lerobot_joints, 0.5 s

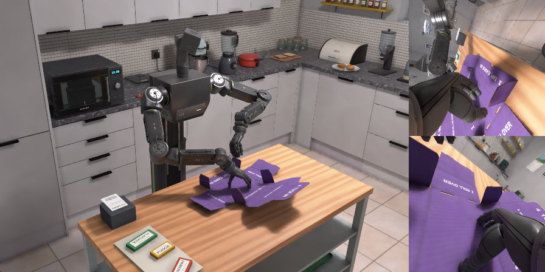R joints 48 25 -69 89 53 -51 0, 518 5 13, 2 2 -100, 54 84 3, 81, tips 12 -8 103, 18 89 104, 6 86 105, -10 90 102, -24 88 86. L joints 46 61 -70 136 47 -50 -20, 395 111 102, 45 6 -89, -6 100 3, 26, tips 12 -20 104, 18 -59 105, 3 -58 105, -11 -59 102, -23 -61 92. Torso joints 792. Base. Camera 1777 -1238 1107, -71 57 -42, 62 78 1
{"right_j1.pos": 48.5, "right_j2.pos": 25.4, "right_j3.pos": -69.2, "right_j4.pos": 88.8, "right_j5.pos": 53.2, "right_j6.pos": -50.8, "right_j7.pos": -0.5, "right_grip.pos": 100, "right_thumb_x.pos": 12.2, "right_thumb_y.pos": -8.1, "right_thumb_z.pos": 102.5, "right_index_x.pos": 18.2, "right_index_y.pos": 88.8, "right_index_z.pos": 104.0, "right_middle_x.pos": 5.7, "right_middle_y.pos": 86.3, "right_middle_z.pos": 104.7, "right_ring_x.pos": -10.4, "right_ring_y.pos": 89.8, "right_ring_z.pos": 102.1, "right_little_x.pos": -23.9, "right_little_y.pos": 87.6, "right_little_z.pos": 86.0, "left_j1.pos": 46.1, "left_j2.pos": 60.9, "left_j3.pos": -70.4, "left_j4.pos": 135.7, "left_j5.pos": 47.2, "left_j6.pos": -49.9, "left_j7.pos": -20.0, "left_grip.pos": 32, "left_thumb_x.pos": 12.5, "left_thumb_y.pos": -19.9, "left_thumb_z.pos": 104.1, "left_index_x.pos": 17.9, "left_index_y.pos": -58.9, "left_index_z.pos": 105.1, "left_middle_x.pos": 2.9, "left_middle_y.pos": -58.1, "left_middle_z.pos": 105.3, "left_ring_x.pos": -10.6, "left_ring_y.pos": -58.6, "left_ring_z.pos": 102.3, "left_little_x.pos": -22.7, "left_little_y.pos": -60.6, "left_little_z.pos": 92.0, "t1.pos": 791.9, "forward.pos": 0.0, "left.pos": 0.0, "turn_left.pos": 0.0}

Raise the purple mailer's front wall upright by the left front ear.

{"right_j1.pos": 48.5, "right_j2.pos": 24.7, "right_j3.pos": -69.8, "right_j4.pos": 87.1, "right_j5.pos": 54.1, "right_j6.pos": -51.1, "right_j7.pos": -1.7, "right_grip.pos": 99, "right_thumb_x.pos": 10.1, "right_thumb_y.pos": -6.1, "right_thumb_z.pos": 102.5, "right_index_x.pos": 17.5, "right_index_y.pos": 89.5, "right_index_z.pos": 104.4, "right_middle_x.pos": 4.4, "right_middle_y.pos": 84.5, "right_middle_z.pos": 107.9, "right_ring_x.pos": -10.9, "right_ring_y.pos": 89.7, "right_ring_z.pos": 101.9, "right_little_x.pos": -24.0, "right_little_y.pos": 87.7, "right_little_z.pos": 86.0, "left_j1.pos": 42.8, "left_j2.pos": 59.5, "left_j3.pos": -71.8, "left_j4.pos": 133.0, "left_j5.pos": 42.8, "left_j6.pos": -47.4, "left_j7.pos": -19.7, "left_grip.pos": 25, "left_thumb_x.pos": 12.5, "left_thumb_y.pos": -22.2, "left_thumb_z.pos": 104.1, "left_index_x.pos": 17.9, "left_index_y.pos": -57.7, "left_index_z.pos": 105.1, "left_middle_x.pos": 2.9, "left_middle_y.pos": -56.9, "left_middle_z.pos": 105.3, "left_ring_x.pos": -10.6, "left_ring_y.pos": -56.6, "left_ring_z.pos": 102.3, "left_little_x.pos": -22.7, "left_little_y.pos": -58.6, "left_little_z.pos": 92.0, "t1.pos": 791.2, "forward.pos": 0.0, "left.pos": 0.0, "turn_left.pos": 0.0}
